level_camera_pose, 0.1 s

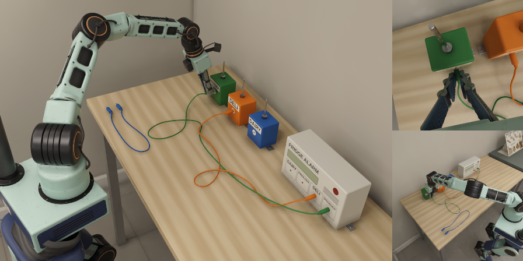R 61 989 1495, 29 95 14, 46 0 -89, 12. Base. Camera 1052, 1 62 78, 100 -2 0
R515747624529595514546500411012 B500500500

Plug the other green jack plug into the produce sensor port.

R518747625530594515546500411000
